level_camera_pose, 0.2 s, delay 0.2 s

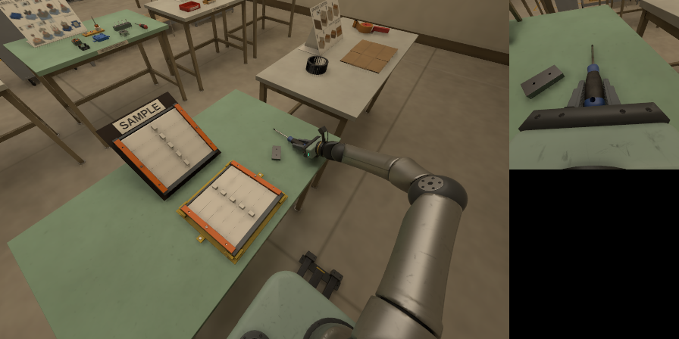R 205 695 661, -61 45 65, 73 0 69, 33. Base. Camera 712, 0 81 59, 100 0 0
R551674415439545565573500569033 B500500500

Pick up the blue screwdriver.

R551670415439545565573500569023
